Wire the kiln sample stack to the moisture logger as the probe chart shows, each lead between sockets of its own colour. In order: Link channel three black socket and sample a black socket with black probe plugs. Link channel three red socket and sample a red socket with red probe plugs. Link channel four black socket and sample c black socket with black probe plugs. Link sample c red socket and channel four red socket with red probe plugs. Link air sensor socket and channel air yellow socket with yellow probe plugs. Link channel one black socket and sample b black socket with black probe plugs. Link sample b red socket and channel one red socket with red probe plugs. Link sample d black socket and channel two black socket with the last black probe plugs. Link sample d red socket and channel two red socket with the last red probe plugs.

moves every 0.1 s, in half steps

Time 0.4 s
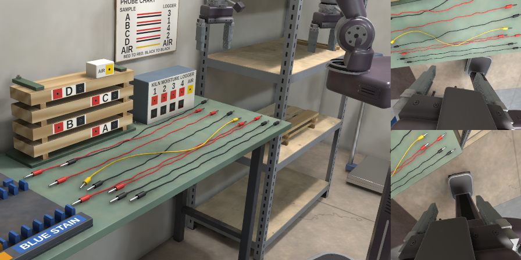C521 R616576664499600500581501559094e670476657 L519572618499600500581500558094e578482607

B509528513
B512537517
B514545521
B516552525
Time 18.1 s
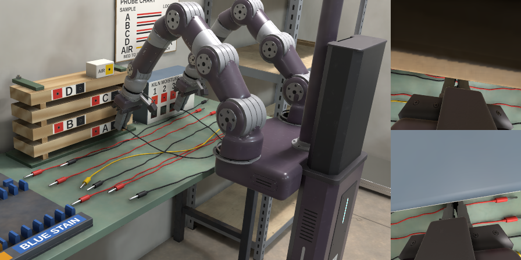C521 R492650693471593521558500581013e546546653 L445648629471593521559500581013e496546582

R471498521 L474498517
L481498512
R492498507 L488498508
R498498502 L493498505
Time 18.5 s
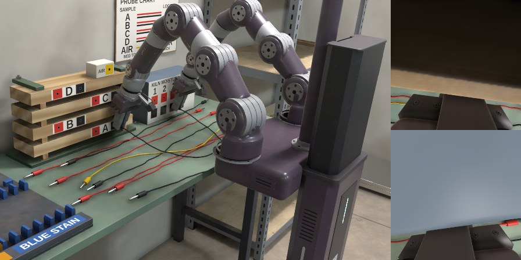C521 R491650695470593521558500581013e545547653 L445648630471593521559500581013e496547582

R502498498 L498498502
R505496497 L500498498
R505496497
hold
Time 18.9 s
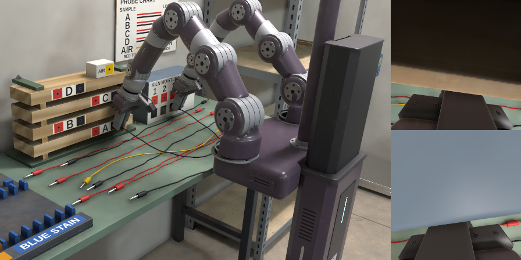C521 R491650695470593522558500581013e546546653 L445648630470593522559500581013e496546582

hold
L502498498
hold
L502496498500500500500
hold
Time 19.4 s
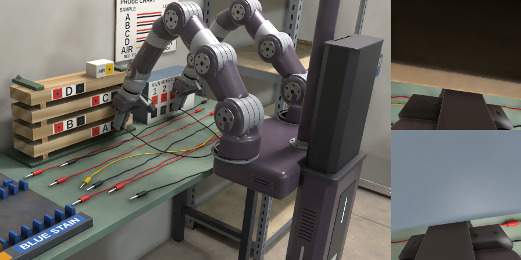C521 R491650695470593522558500581013e546546653 L445648630470593522559500581013e496545582

R505496497500500500511 L503498496500500500511
hold
hold
hold
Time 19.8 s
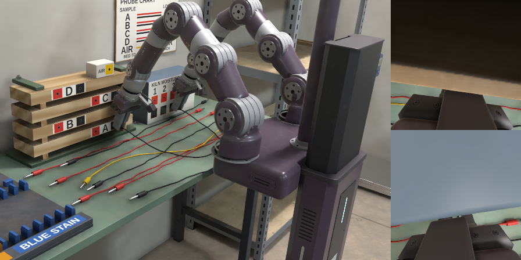C521 R491650694470593522558500581024e546546653 L445648630470593522559500581013e496546582

L502496498
hold
R505492497500502500500 L503490496
R514474491 L509472488502498500500
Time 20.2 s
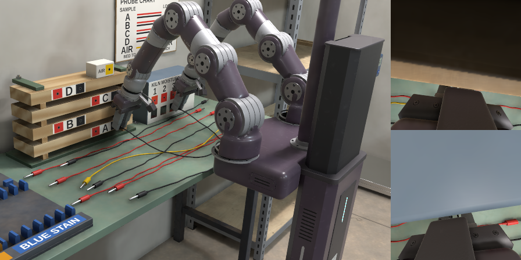C521 R491650694470593522559500581024e547545653 L445648629470593521559500581024e497545581

R523458486500508500500 L513458468500492500500
R533458488496520497500 L507456436498480498500
R539470492495532493500 L499466414495468493500
R540482496493538492500 L490484408496462491500
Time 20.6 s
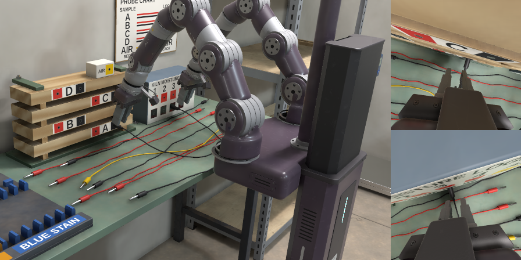C521 R498642692475594524569500573024e551539649 L446640618469594517548500588024e501538574

R537490498493540492500 L483496413496460491500
R539496500493540494500 L478500420495458493500
R538498504495540495500 L475500423495460493500
R535498507495538497500 L474500429497460493500
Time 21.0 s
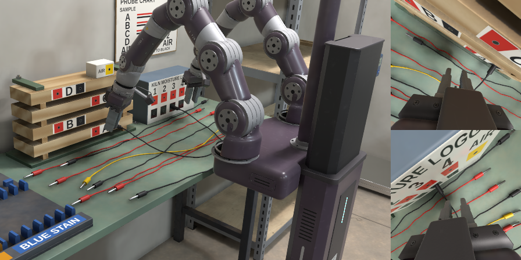C521 R505641692485596525587500550024e553537648 L442639601472596507521500598024e499536568

R533498509496538497500 L471500433499460496500
R532498511496540497500 L469500434498460498500
R530498514498540498500 L468500436498460498500
R527498518498540500500 L466500438498458498500
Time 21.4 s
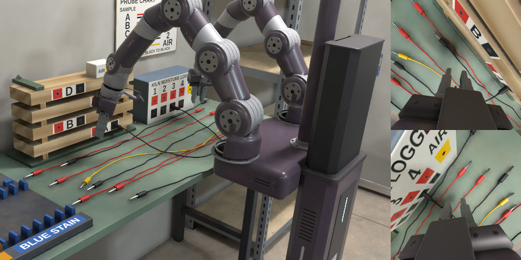C521 R512641695494596526597500523024e554537649 L435640587474597498492499600024e495537564

R527498520500538500500 L464498439498458502500
R524496521502538500500 L463498441497460504500
R524496523504540499500 L464498439499460504500
R521498527504540499500 L462500439499460504500
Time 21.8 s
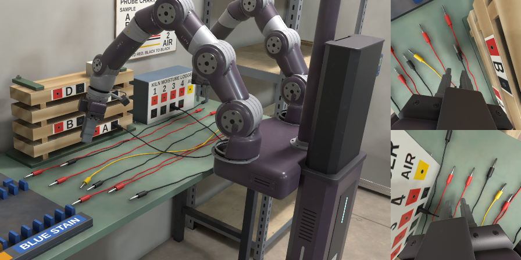C521 R517641700501596527600500494024e555538651 L427640575475596491463500593024e490539560

R519500528506538499500 L462502439497460505500
R514500530507538497500 L457500440494462507500
R508502530509538498500 L453502439494462507500
R501504535509538498500 L445504440494460507500
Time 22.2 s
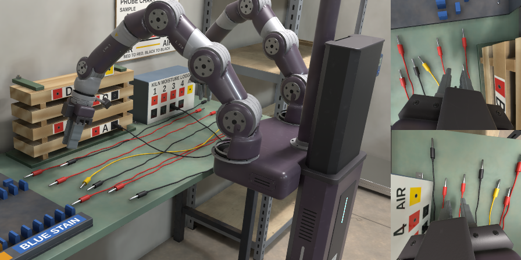C521 R520641706511595529594500467024e553541654 L418640562476595481438500579024e484543557

R495508534509536496500 L438508444492462507500
R490508529507532495500 L435510458492468507500
R489508524507526497500 L441512471492474507500
R490506518504516499500 L454510486495484505500
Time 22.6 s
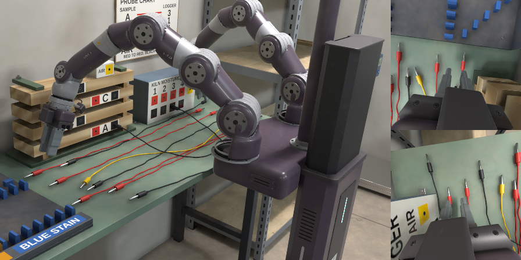C521 R518643712520593530583500445024e548548658 L405643553478593471421501562024e475553555

R493506513502508498500 L471506494497492504500
R497506505502504500500 L486506497
R500506502 L498506500500498502500
hold
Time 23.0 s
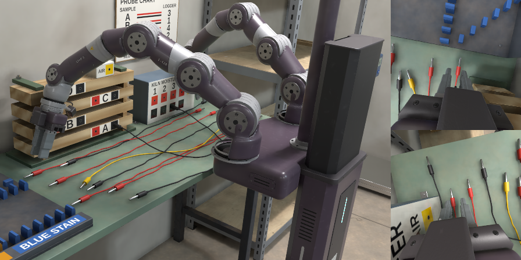C521 R516645714522593530581500441024e546551659 L401644552479593469419500558024e472557556

hold
hold
hold
R499516496500500500518 L502516500500502500515
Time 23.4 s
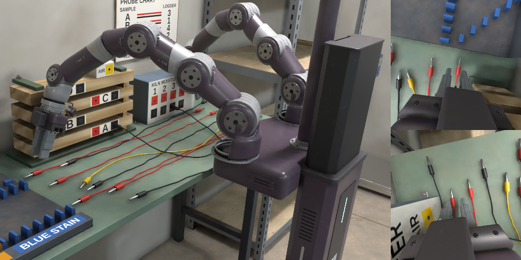C521 R516645714522593530581500442025e546551659 L401645553478593469419500558026e472557556

R497534493 L502534502
R495548493 L502548502
R497550493 L502550502
R501542496 L502542500
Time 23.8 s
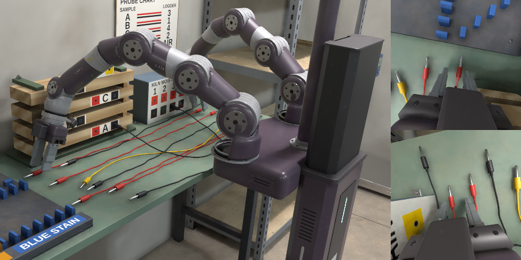C521 R515655713522593530581500441042e543556661 L401655553478593469419501559039e469562557

R502528498 L502530500
R502516498 L502516500
R502510498 L502508500
hold
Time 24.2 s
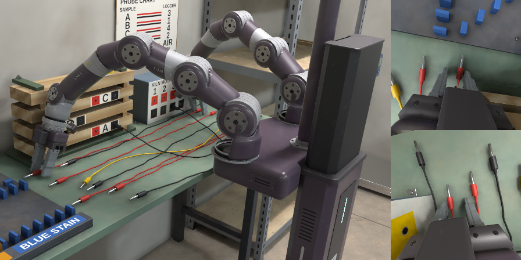C521 R515658713522593530581500442042e542559662 L401658553478593470419500559039e468565557

hold
R502502500500502500460 L502502500500500500461
R502502500500502500460
R502502498500500498476
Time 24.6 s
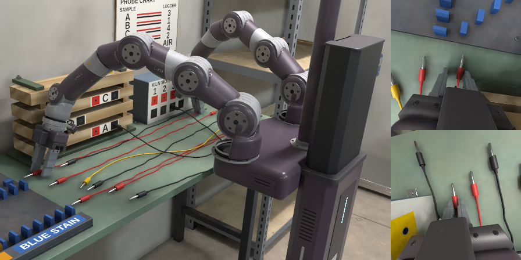C521 R515658713522593531581501441013e541559662 L401658553478593470419500559038e468565557

hold
hold
R502502498498500500500
hold
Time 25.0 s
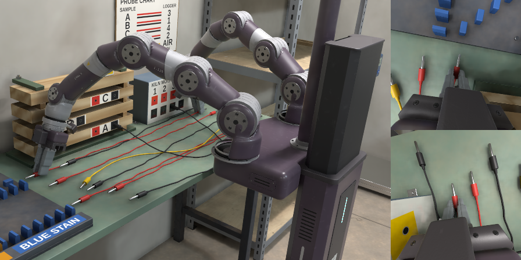C521 R515658713522593531581500441013e541559661 L400658553477593470419500559013e468565557

hold
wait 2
R505492497 L507492497
R507472495500498500500 L513472497500502498500
R508456491498488502500 L525454499502510498500
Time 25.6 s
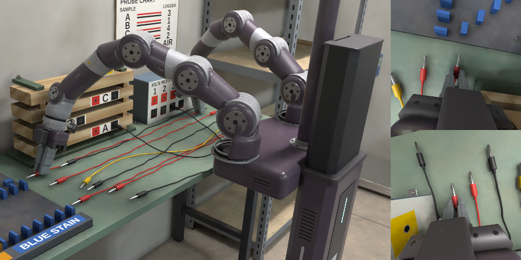C521 R515656713522593531581500442013e542557661 L401657553478593470420500559013e469563557

R511452484495476503500 L546450505505524497500
R514458480493468505500 L559460512507532495500
R512466480491464504500 L562472517506536493500
R510470482491464502500 L557482522506536491500
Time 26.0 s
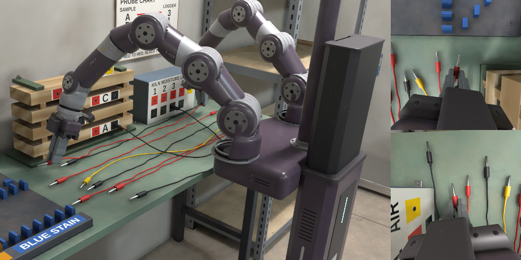C521 R518648709513594531592500460013e549547657 L412648555474594478434499575013e478550555

R510474480491464502500 L551488529506538491500
R511474478491464502500 L546492534504538493500
R511476478494462501500 L543494538503538495500
R509478477496462501500 L541494539503538495500
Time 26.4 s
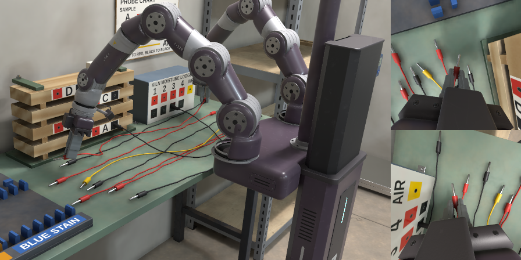C521 R519642705504596528599500487013e554540653 L421647562474596488456500590013e484543555

R505480477496464501500 L537494540503538496500
R503480476496464499500 L534496542501538496500
R499480475496462499500 L532496541500536498500
R495482473498462500500 L530496543500536498500
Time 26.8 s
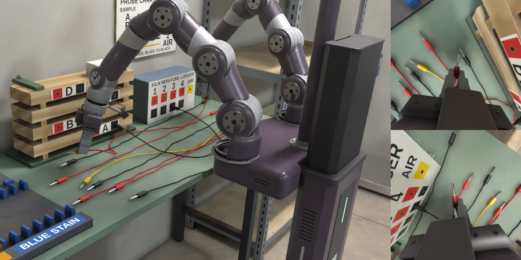C521 R520638700496596526599500514013e559536650 L428646570474596495482500598013e488540557

R492484472500462500500 L530496543502538500500
R487488473502464500500 L530498543502538502500
R483490474504464503500 L528498545501538504500
R483494474504464503500 L527496546501536504500
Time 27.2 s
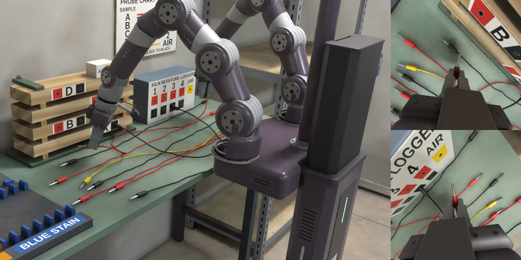C521 R517636694489596526591500540013e561533646 L434646580472596503510500600013e492538560

R479494475504462503500 L529498547501536504500
R475494474505462503500 L531498549501536504500
R472496476505464505500 L528498553503536507500
R468500479505464505500 L527502559505536507500
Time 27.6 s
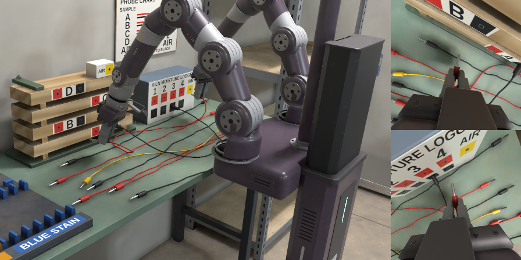C521 R511635689480595525577500564013e561532643 L440646590470595511535501593013e495537563

R463504482505464507500 L525504565505536507500
R464508488505468507500 L518508561505532505500
R471508494503476505500 L508510549505524505500
R478506497502486502500 L499508535504516503500
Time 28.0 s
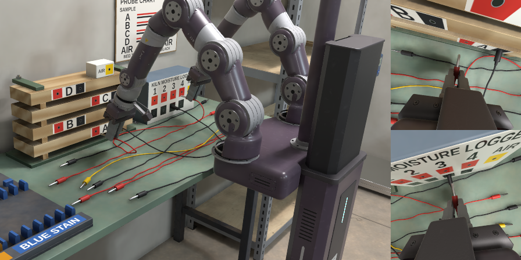C521 R504637687471593522561500579013e559533644 L443647603469593520556500583013e496538568

R483500503502494502500 L494502521
R489498506 L491498512
R493498505 L495498505
R497498504 L495498503
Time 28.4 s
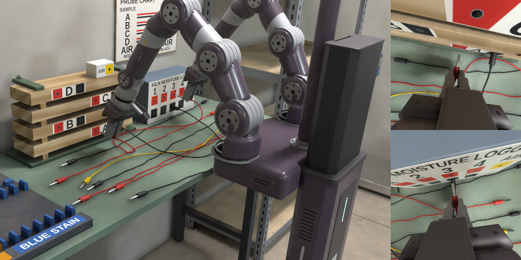C521 R501637687470593522559500581013e557534645 L442648606470593522558500581013e495540569

hold
hold
hold
R495498503 L496500499
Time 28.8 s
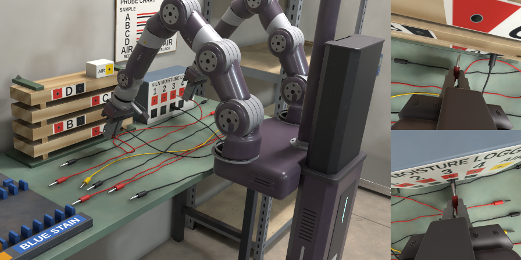C521 R501637688470593522559500581013e557534645 L441648606470593522558500581013e495540569

R489498506 L489500502502500502500
R484498509 L484500507
R483498511 L483498511
R485498511500498502500 L483498511
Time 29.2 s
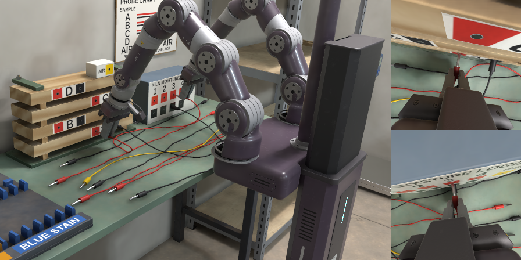C521 R497637690470593522558500581013e555536646 L438648608469592522558500581013e493542570

R485498511 L483498511
R485498511 L483498511
R481498514 L481498512
R478498516 L478498516
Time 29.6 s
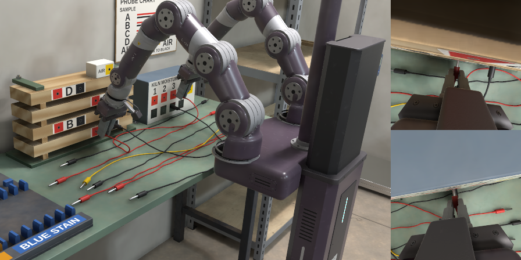C521 R494637692470593521558500582013e553538648 L435648610470593522558500581013e491544571

R474500519 L474498519
R474498519 L474498519
R471500523 L469498520
R476500517 L476498516
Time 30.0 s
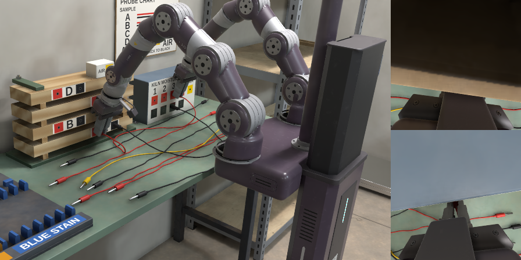C521 R491637694471593520558501582013e551541650 L432648612471593521558500581013e489546573

L481498512
R488498510 L486498509
R492498507 L493498505
R497498504 L498498502
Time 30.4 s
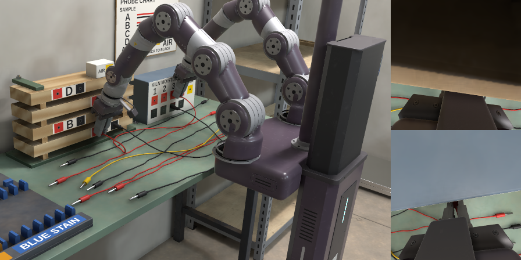C521 R491637694470593520558500582013e551541650 L432648612470593522558500581013e489546573

R500498502 L500498500
R500498500
hold
L500496500
hold
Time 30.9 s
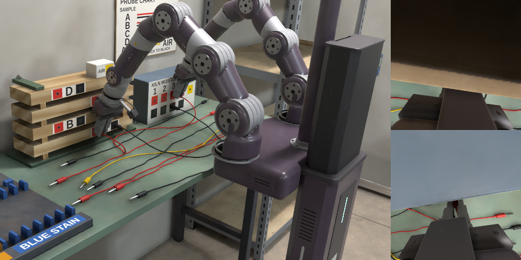C521 R491637694470593521558500581013e551540649 L432648612470593522558500581013e490545572

R502498498500500500500
hold
hold
hold
R502498498500500500515 L500496500500500502511
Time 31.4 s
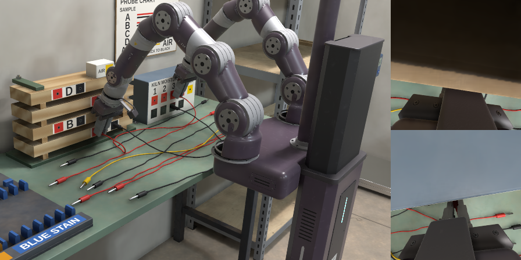C521 R491637694470593521558500581013e551540649 L432648612470593522558500581014e490545572

hold
hold
L502500498
L502498498
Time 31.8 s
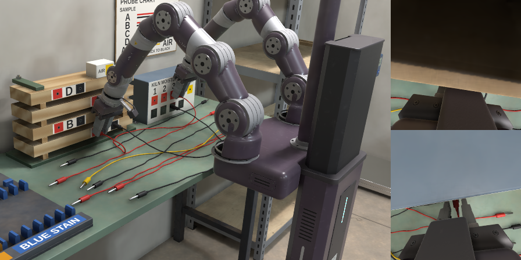C521 R491637694470593521558500581028e551540649 L432648612469593522558501581024e490545572

R505484497502500502500 L508484491
R513468495 L515464485500496498500
R535458499500510502500 L520456473499484496500
R556458507496520501500 L520462463497472495500
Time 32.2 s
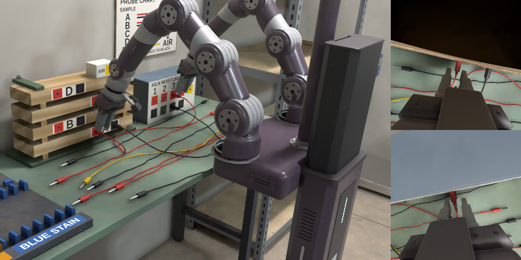C521 R496631694470593523562501579028e555536647 L435642608469593519552500585024e493541570

R564470517493528503500 L519476457495464493500
R563486523491530502500 L515488456496460491500
R557498528492532500500 L511496455496458491500
R548502533492532500500 L507498458497460493500
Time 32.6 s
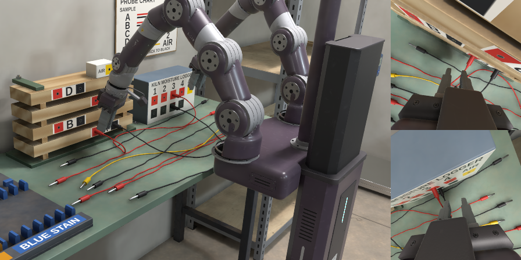C521 R508628699473593523577507563028e562532647 L437639600470595508526500597024e497537567

R544504536493530503500 L502498460497460493500
R539506537493530503500 L500500459497460493500
R537508538494530501500 L496500460499460496500
R535508538494532501500 L493500464501460496500
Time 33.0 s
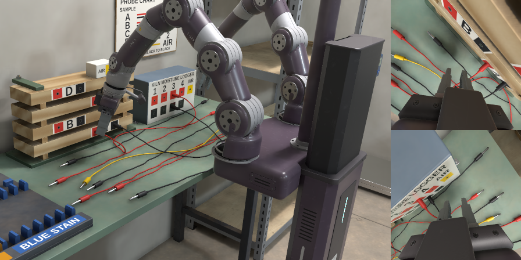C521 R516630708477594524589511544028e565533651 L437639591473596500497500600024e496537565

R531508539493532503500 L489498463500460498500
R528508541493530503500 L489500465498460500500
R528510543493530503500 L487500467498460502500
R526510542493530503500 L484500468500460502500
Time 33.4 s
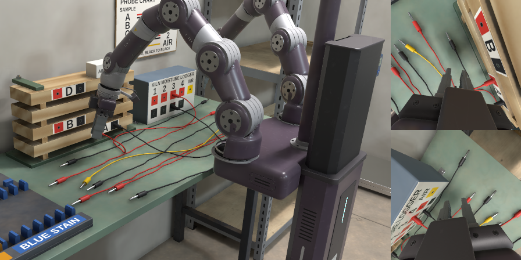C521 R522632716480595523596515523028e566536656 L434640584475596492468500595024e494538564

R526512544493530503500 L483498466499460504500
R523512546496530501500 L480498467497460505500
R522514550496530501500 L478500469495460505500
R518516553493532503500 L474504470495460505500
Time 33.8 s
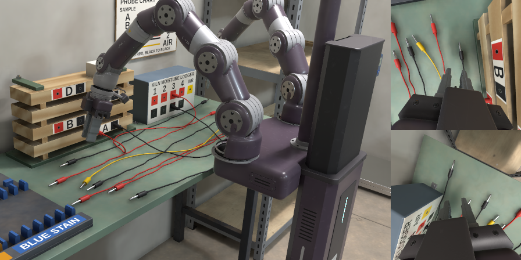C521 R527636727484596522599517500028e566541663 L429640578476595482442500581024e491540564

R513520558493532503500 L470506475494462507500
R504522560493530503500 L467508481494462507500
R490522557496522501500 L466508487494464507500
R477524550498514502500 L467508493494470507500
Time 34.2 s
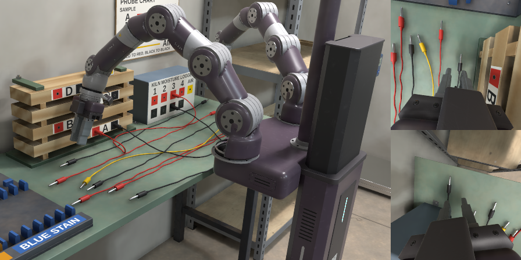C521 R526641739487597520597517480028e564551673 L422642575478594472422500563024e485546566

R476518538 L472508498495480505500
R481512525502502500500 L479508502497488504500
R488506510 L489506502500494502500
R494506501 L496506499
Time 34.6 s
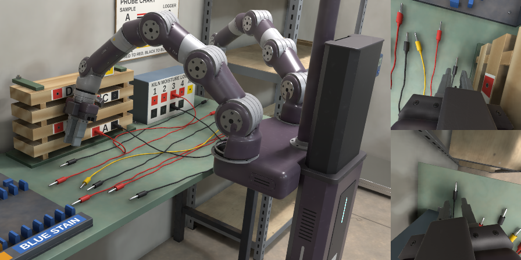C521 R522644744487597520596517478028e561558677 L418644575479593469417500556024e481551568

hold
R500500498 L500502498
hold
hold
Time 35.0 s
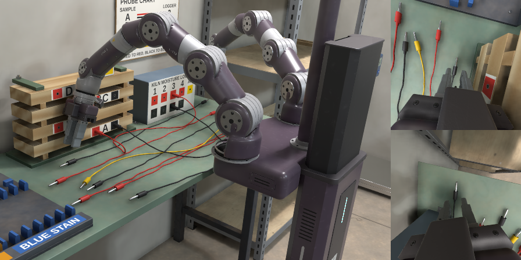C521 R522644744487597521596518479028e560559677 L418644575479593469417500556024e481552568

R498512500 L502504500
R494528501502502502500 L504510501
R489540502 L504516501500502500500
R489542502 L504520501
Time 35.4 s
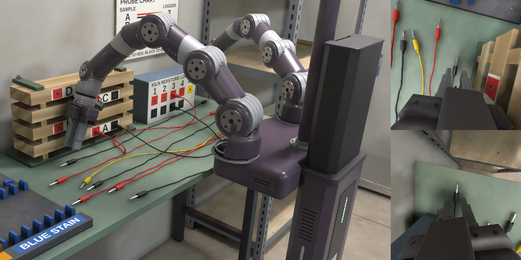C521 R520651745486597521596519478028e559562678 L418647575479593469418500557024e481552568

R491538502 L502520502
R494530501 L502520502500502500500
R498520500 L504520501
R500514498 L504520499500502500500
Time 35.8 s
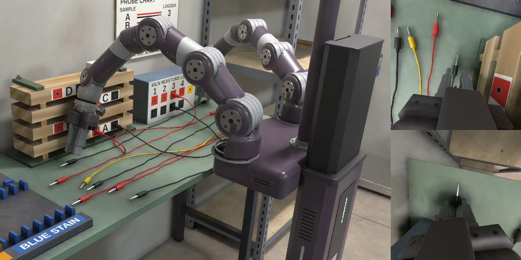C521 R519657745486597521596519478028e557567680 L418652576479593469418500557024e479555569

R507506495503500496500 L502520500
R514502493506500491500 L500520500
R520498490511498486500 L502520498
R525498489514498480500 L502518498
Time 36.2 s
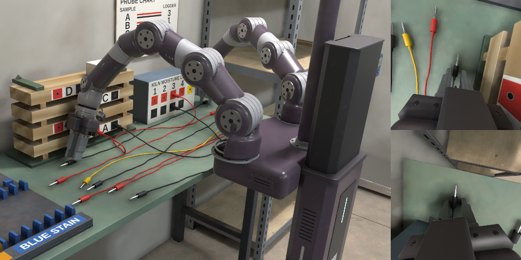C521 R522658744493596527597513479028e557565679 L419656576479593469418500558024e478558570

R527500487517498477500 L502514498
R525500489517496477500 L500510500
R516500491514496482500 L500506498
R509500494508498489500 L500502498
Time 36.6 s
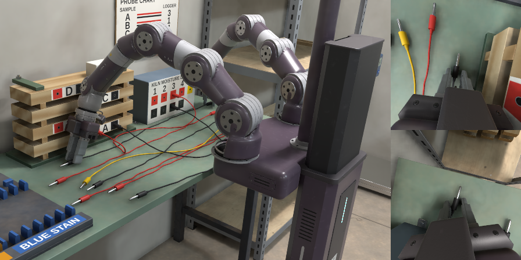C521 R526658742505593537598502482028e554562675 L418658576478593469418500558024e477559571

hold
R503500496
hold
hold
R502500498500500500472 L502500498500500500476
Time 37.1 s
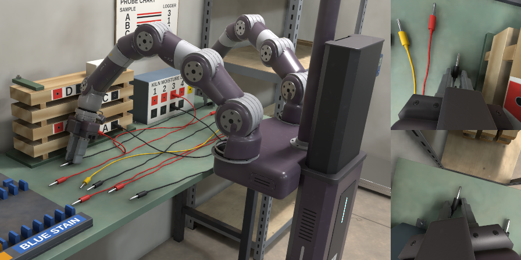C521 R526658742506593537598500482028e554562675 L418658576478593469418500558024e477559570

hold
hold
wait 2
L500500498
hold
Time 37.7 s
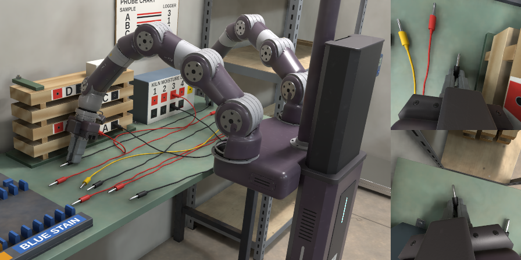C521 R527658742506593537598501483013e554562675 L418658576478593469418500558013e477559571

hold
R505486497 L505478497500502500500
R508470491500498500500 L509456498500506500500
R515456479500490500500 L518434500500518500500
